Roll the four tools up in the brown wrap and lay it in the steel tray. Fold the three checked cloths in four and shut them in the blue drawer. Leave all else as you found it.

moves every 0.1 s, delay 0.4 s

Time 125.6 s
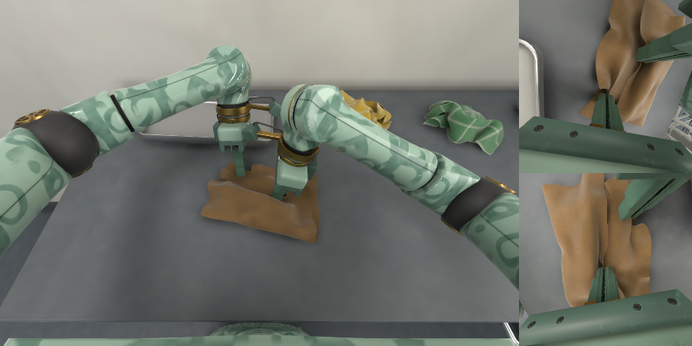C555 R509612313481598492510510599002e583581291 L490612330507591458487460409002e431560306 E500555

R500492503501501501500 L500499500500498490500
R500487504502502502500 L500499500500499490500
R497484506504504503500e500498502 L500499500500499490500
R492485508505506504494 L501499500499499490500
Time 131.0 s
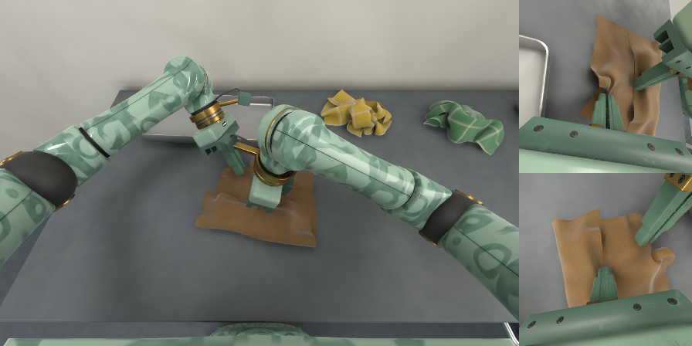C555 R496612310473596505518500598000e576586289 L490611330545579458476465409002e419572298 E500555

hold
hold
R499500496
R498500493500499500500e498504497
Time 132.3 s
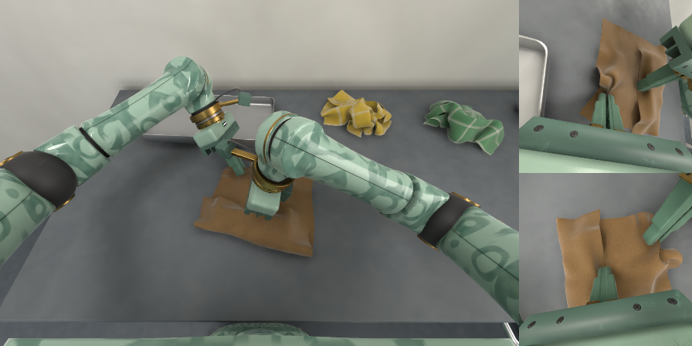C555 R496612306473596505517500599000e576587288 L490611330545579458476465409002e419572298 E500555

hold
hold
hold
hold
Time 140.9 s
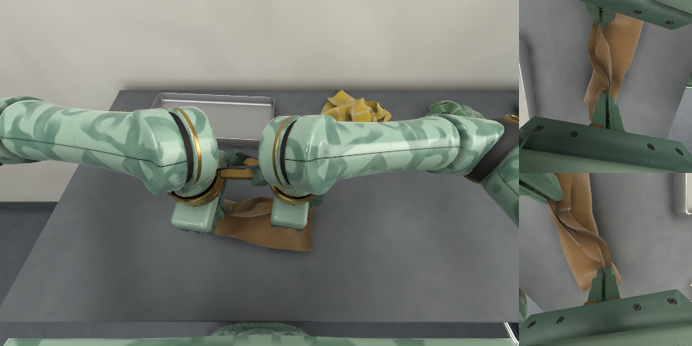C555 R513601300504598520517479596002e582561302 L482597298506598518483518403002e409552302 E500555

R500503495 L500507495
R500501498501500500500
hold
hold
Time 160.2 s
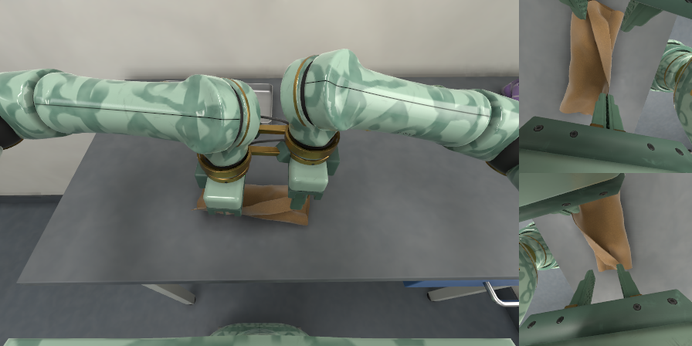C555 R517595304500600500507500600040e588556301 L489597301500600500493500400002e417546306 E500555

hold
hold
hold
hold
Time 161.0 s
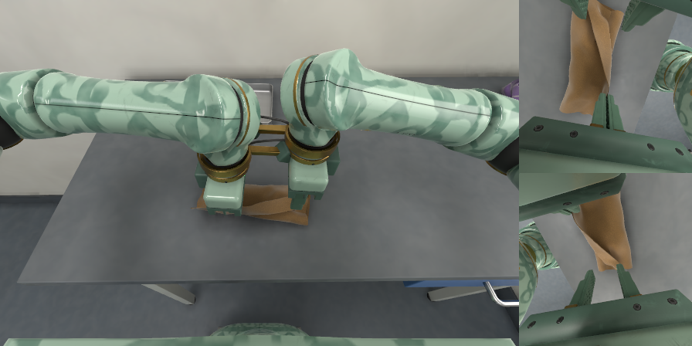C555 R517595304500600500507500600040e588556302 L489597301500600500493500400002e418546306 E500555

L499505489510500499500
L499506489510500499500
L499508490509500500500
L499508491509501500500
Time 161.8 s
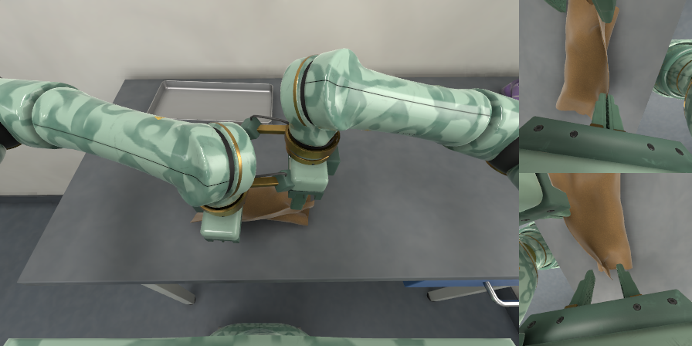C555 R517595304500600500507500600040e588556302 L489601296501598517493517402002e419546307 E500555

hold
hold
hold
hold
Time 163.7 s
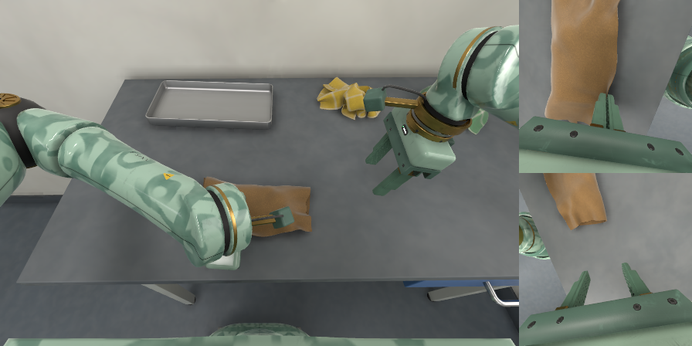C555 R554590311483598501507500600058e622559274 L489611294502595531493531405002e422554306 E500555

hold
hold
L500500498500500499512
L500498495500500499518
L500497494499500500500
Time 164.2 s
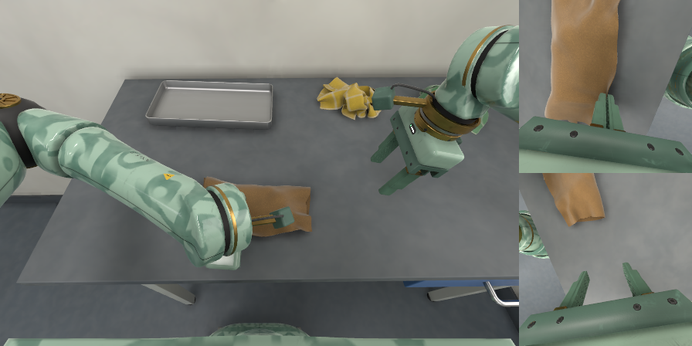C555 R556590312483598501507500600061e623559273 L489611294502595531493531405002e422554306 E500555

L500495494497500500504
L500491494495500500500
L500486494494500501510e499491502
L500481495490500501500
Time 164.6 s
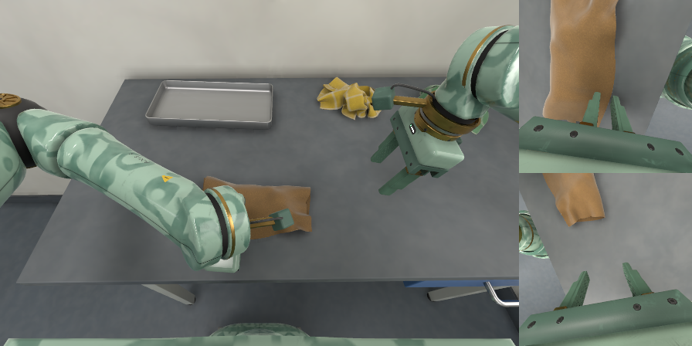C555 R556590312483598501507500600061e623558273 L489611293502595531493531405020e422554306 E500555

L501478499487500501524
L505477512488500501500
L510478525491501501524
L514486533493502501500
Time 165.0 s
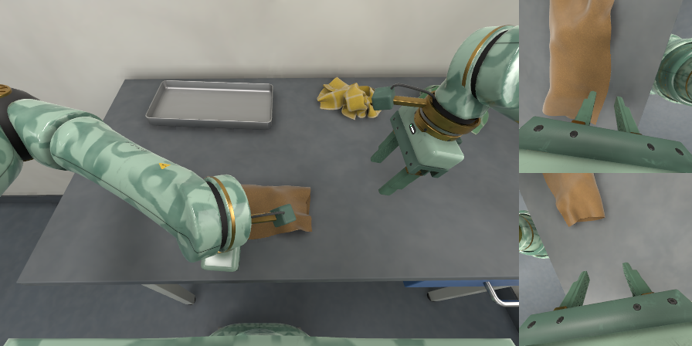C555 R556590312483598501507500600061e623559273 L489607291502597524493524403034e422552307 E500555

L516494534494502500516
L515501531494501500500e512509502
L513503525495501500500e512510501
L508502515e508506501
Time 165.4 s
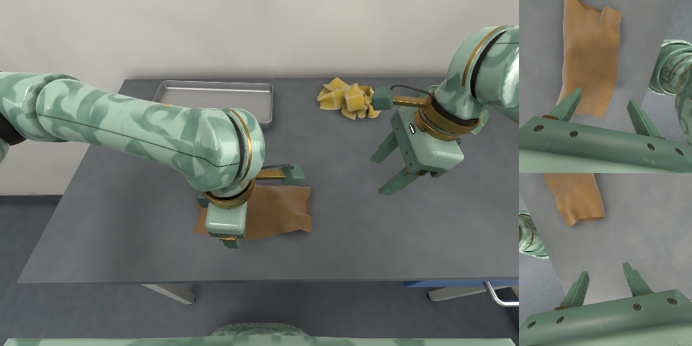C555 R556590312483598501507500600061e623559273 L491598297500600508492508401082e420545307 E500555

hold
hold
hold
L500509501
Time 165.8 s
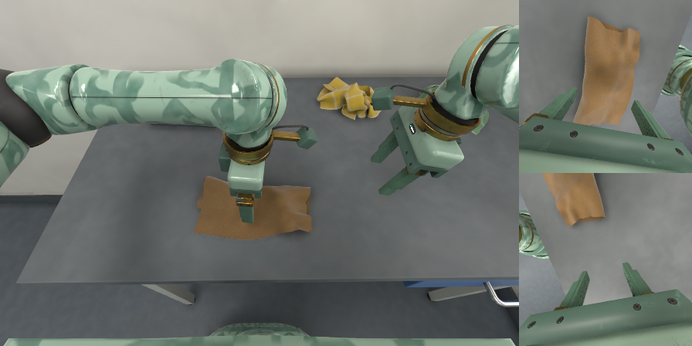C555 R556590312483599501507500600061e623559273 L497598309500600499489499401098e425547308 E500555

L500517502500500500497
L500520502
L500518500
L500517499
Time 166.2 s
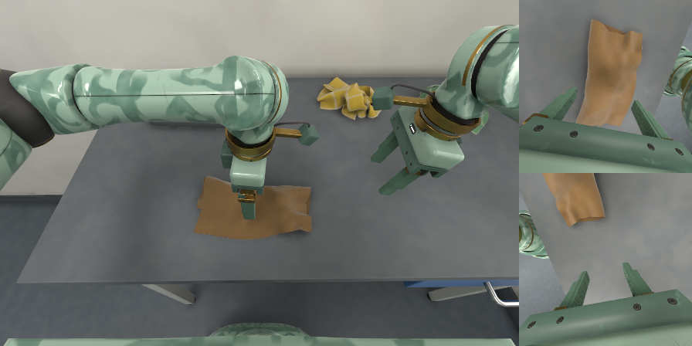C555 R556590312483598501507500600061e623558273 L498598310500600500489500401098e426547308 E500555

L500517499
L500515500
L500514500
L500508499
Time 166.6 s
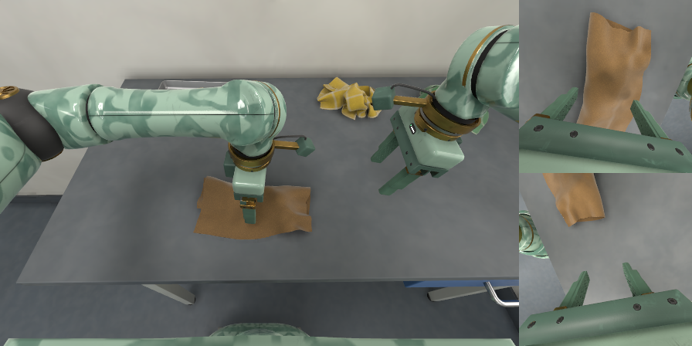C555 R556590312483598501507500600061e623558273 L498606310500600500489500401095e426553307 E500555

hold
hold
hold
hold
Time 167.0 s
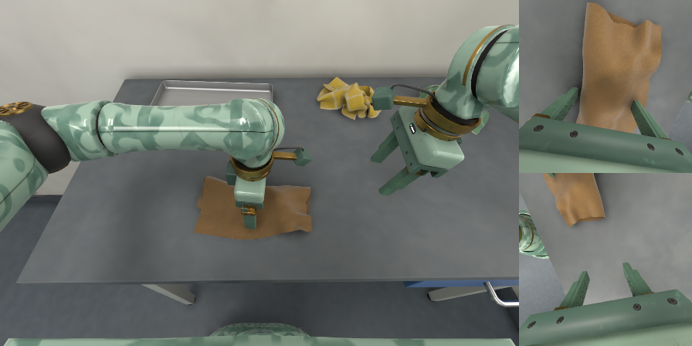C555 R556590312483598501507500600061e623558273 L498612311500600499490499401095e426557306 E500555

hold
L499499501
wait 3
L500500499500500500492
hold
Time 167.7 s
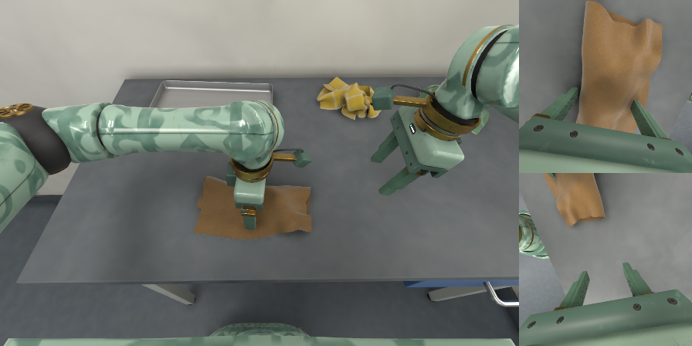C555 R556590312483598501507500600061e623558273 L497612311500600500489500401095e426558306 E500555

hold
L500499500500500500497
hold
hold
L500500499501500500492
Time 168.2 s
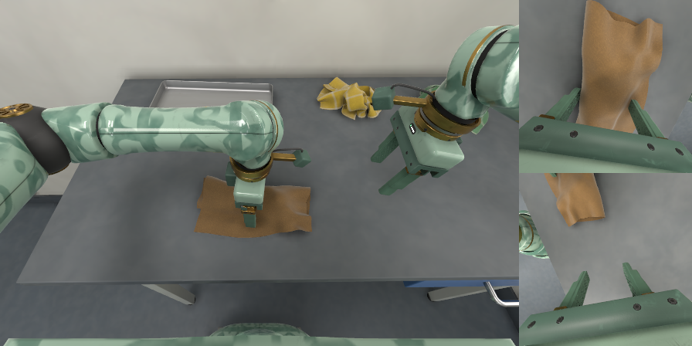C555 R556590312483598501507500600061e623558273 L497612311500600500489500401087e426558306 E500555

hold
L500500499500500500500
hold
hold
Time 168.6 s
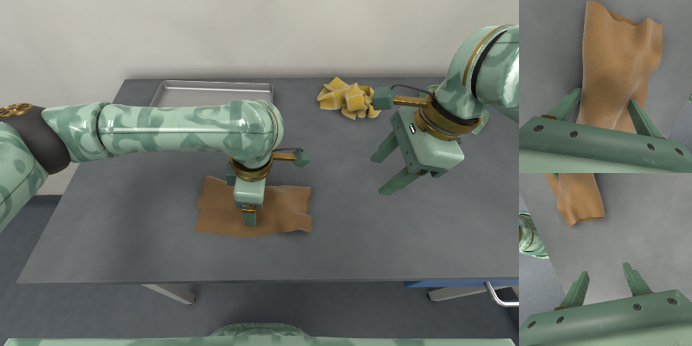C555 R556590312483598501507500600061e623558273 L497612311500600500489500401084e426558306 E500555

L500499499500500500492
hold
hold
L500500500500500500492
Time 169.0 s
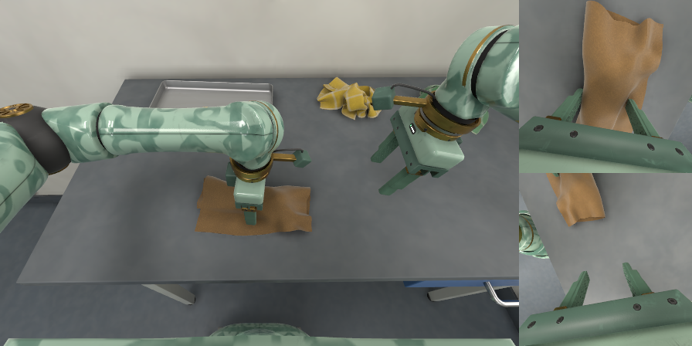C555 R556590312483598501507500600061e623558273 L497612311500600500490500401076e426558306 E500555

hold
hold
hold
L500499500500500500492
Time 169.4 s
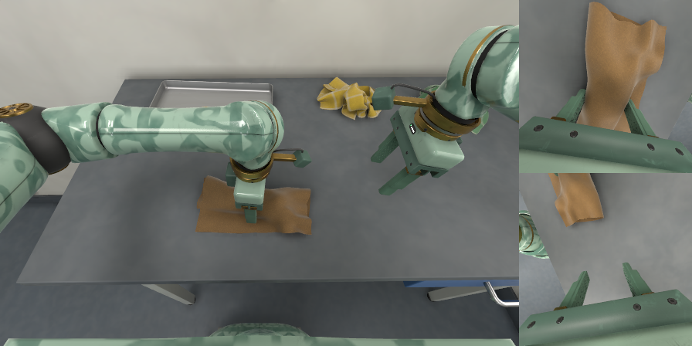C555 R556590312483598501507500600061e623558273 L497612311500600500490500401068e426558306 E500555

hold
hold
L500500499500500500492
Le500504499
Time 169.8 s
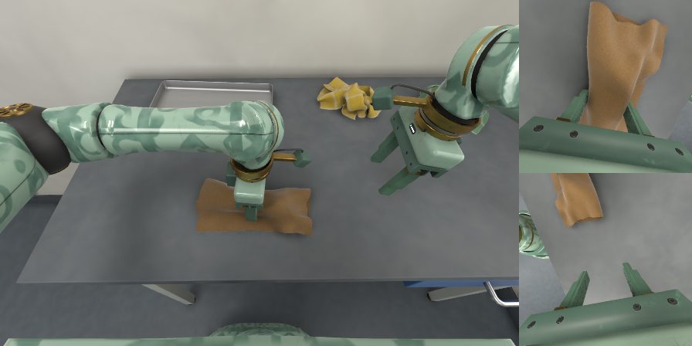C555 R556590312483598501507500600061e623558273 L498612311500600500490500401060e426558306 E500555

L500500499500500500497
hold
hold
L500500500500500500492
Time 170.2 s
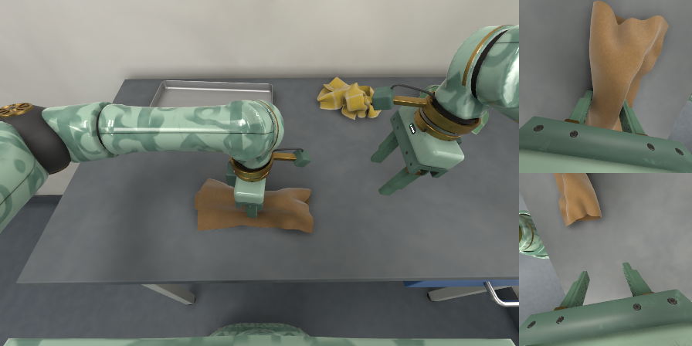C555 R556590312483598501507500600061e623558273 L498612311500600500490500401045e426558306 E500555

hold
L499500499500500500492
hold
L499502500500500500492
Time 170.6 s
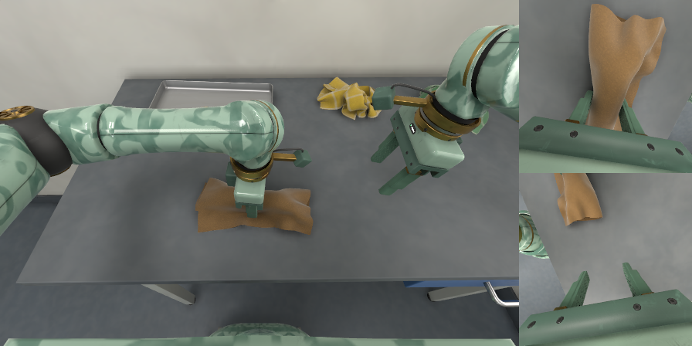C555 R556590312483598501507500600061e623558273 L498612311500600500490500401045e426559305 E500555

hold
hold
hold
L500503501501499500492
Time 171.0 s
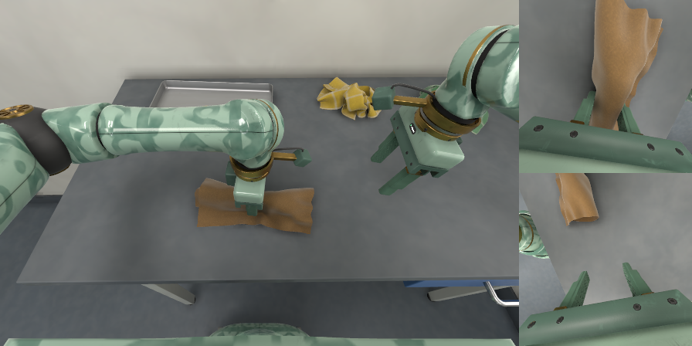C555 R556590312483598501507500600061e623558273 L497611311500600500489500401036e426558306 E500555

hold
hold
L499502500502500501492
hold
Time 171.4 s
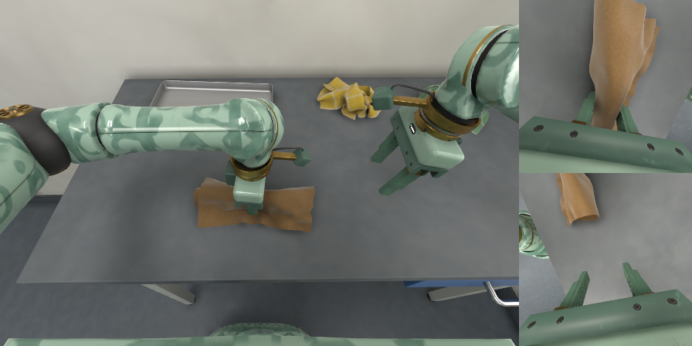C555 R556590312483598501507500600061e623558273 L498611311500600499489499401033e425558306 E500555

hold
hold
L500502500500500500492
hold
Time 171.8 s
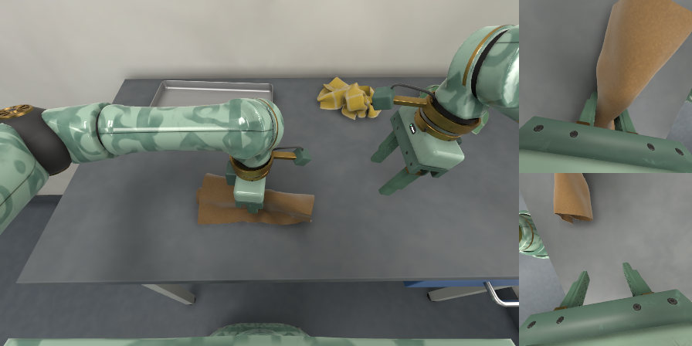C555 R556590312483598501507500600061e623558273 L498611311500600500490500401027e426558306 E500555

hold
L499501500
L499499500
L500498500
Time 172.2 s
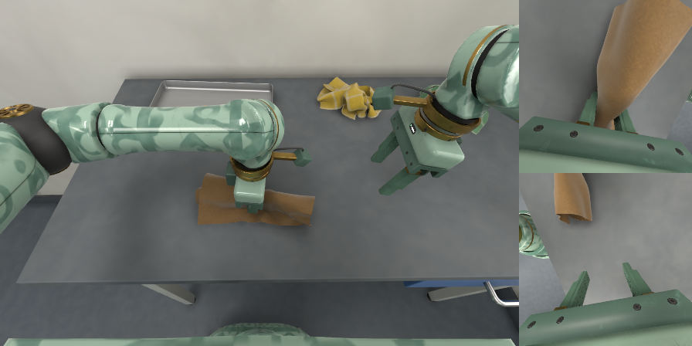C555 R556590312483598501507500600061e623558273 L498611311500600500490500401027e426558306 E500555

L500496500
L500495500
L500494500
L500493499
L500492499
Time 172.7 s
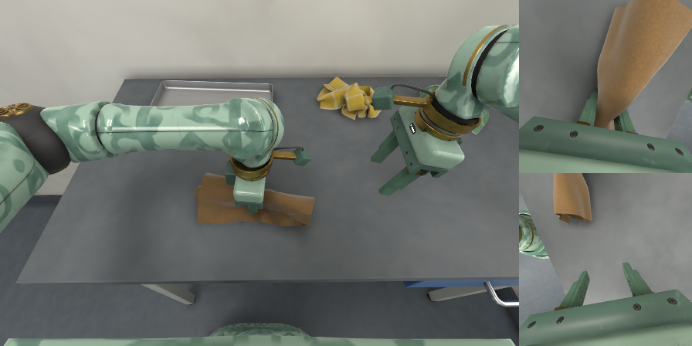C555 R556590311483598501507500600061e623558273 L497611311500600500490500401026e426558306 E500555

hold
L500497500
L500498500
hold
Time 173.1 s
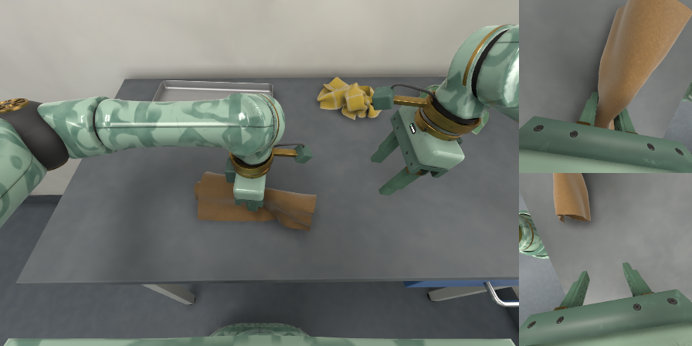C555 R556590311483598501507500600061e623558273 L498609311500600500490500401026e426556306 E500555

hold
hold
hold
hold
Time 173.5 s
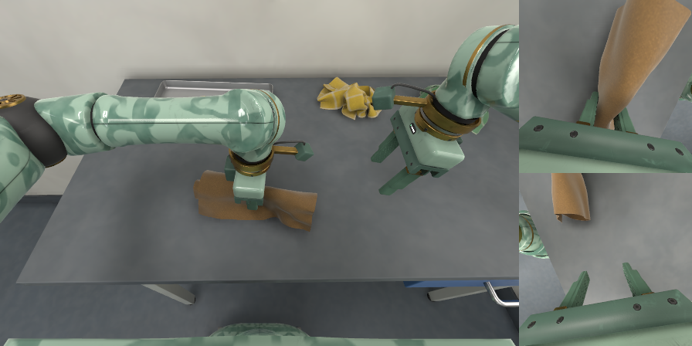C555 R556590311483598501507500600061e623558273 L498608311500600500490500401026e426555306 E500555

hold
L499494500
L499489500
L499485502502500500500
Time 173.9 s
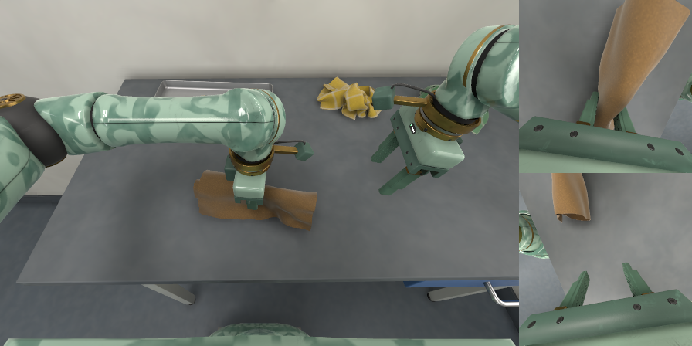C555 R556590311483598501507500600061e623558273 L498608311500600500490500401026e426555306 E500555

L499483503504499500500
L498482504505499500500
L496482506505499500500
L494482509504499499500
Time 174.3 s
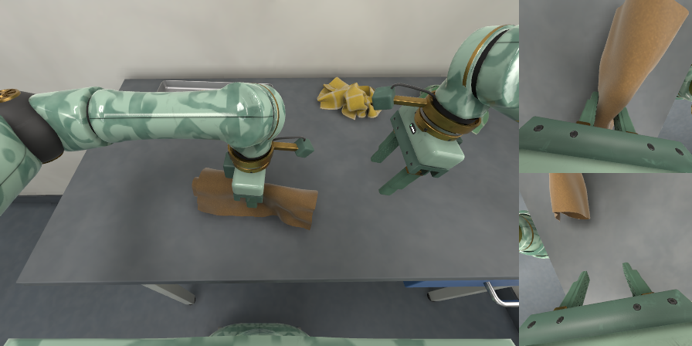C555 R556590311483598501507500600061e623558273 L497605311500600500490500401026e425553307 E500555

L493483511504499499500
L492486513505499500500
L491488515505498500500e492497498
L490492516505498500500e491501497
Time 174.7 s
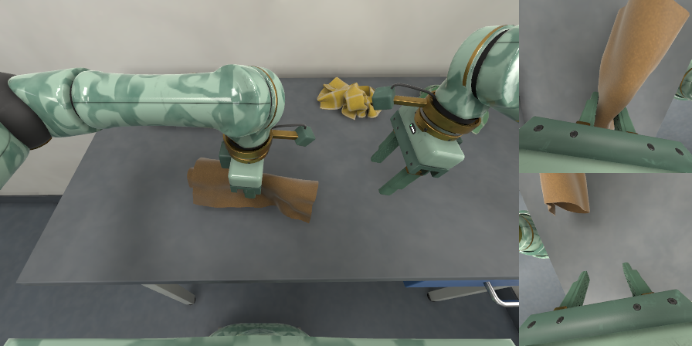C555 R556590312483598501507500600061e623558273 L496598313500600507491507401026e425548308 E500555

L490495515505499500500e491501497
L494497509e495500499
Le498499500
hold
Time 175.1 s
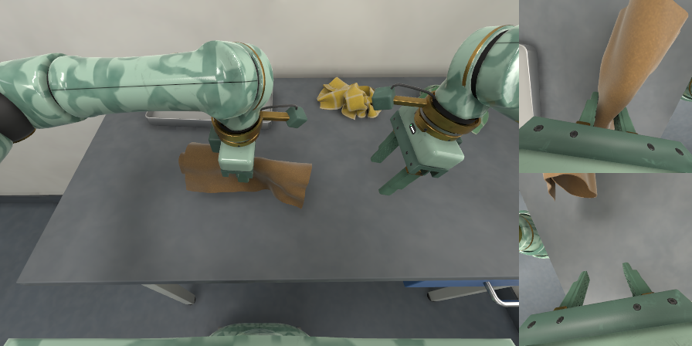C555 R556590312483598501507500600061e623559273 L493593319501599514493514401026e421545307 E500555

hold
hold
L500499500
hold
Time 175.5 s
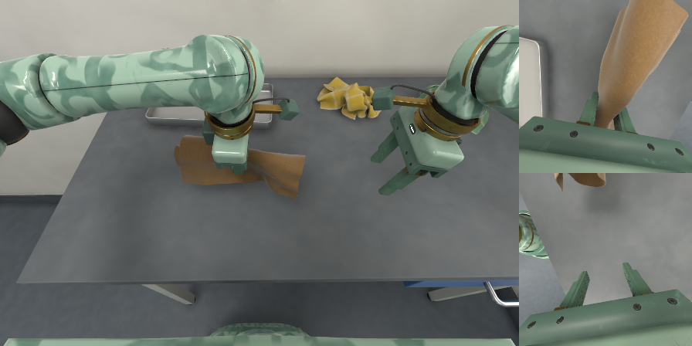C555 R556590312483598501507500600061e623559273 L491592323501599517493517402026e419545307 E500555

hold
L500499499
hold
hold
hold
